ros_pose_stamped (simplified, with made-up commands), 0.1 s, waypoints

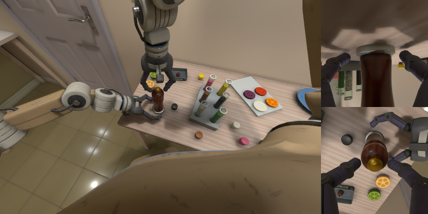R 348 -92 155, 0 0 -100, 23 97 0, 41, tips 0 -29 146, 0 28 147. L 346 -82 17, -1 -79 -62, 100 -2 1, 77, tips 0 48 146, 0 -46 146. Base. Head -18 59. Camera 89 -20 471, 49 -16 -86, -30 -95 0
right_pose: {position: {x: 0.3479, y: -0.0923, z: 0.1550}, orientation: {x: -0.118, y: -0.993, z: -0.001, w: 0.001}}
right_gripper: {position: 0.0411}
right_thumb: {thumb_x: 0.0000, thumb_y: -0.0294, thumb_z: 0.1458}
right_index: {index_x: 0.0000, index_y: 0.0283, index_z: 0.1467}
left_pose: {position: {x: 0.3460, y: -0.0820, z: 0.0169}, orientation: {x: 0.642, y: 0.630, z: -0.309, w: 0.309}}
left_gripper: {position: 0.0775}
left_thumb: {thumb_x: 0.0000, thumb_y: 0.0476, thumb_z: 0.1459}
left_index: {index_x: 0.0000, index_y: -0.0465, index_z: 0.1463}
base: {forward: 0.0000, left: 0.0000, turn_left: 0.000}
head: {pan: -0.308, tilt: 1.031}

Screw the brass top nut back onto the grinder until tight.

right_pose: {position: {x: 0.3478, y: -0.0920, z: 0.1550}, orientation: {x: -0.125, y: -0.992, z: -0.001, w: 0.001}}
right_gripper: {position: 0.0448}
right_thumb: {thumb_x: 0.0000, thumb_y: -0.0311, thumb_z: 0.1464}
right_index: {index_x: 0.0000, index_y: 0.0310, index_z: 0.1467}
left_pose: {position: {x: 0.3460, y: -0.0822, z: 0.0169}, orientation: {x: 0.642, y: 0.632, z: -0.307, w: 0.307}}
left_gripper: {position: 0.0777}
left_thumb: {thumb_x: 0.0000, thumb_y: 0.0472, thumb_z: 0.1460}
left_index: {index_x: 0.0000, index_y: -0.0469, index_z: 0.1461}
base: {forward: 0.0003, left: -0.0003, turn_left: 0.001}
head: {pan: -0.308, tilt: 1.029}
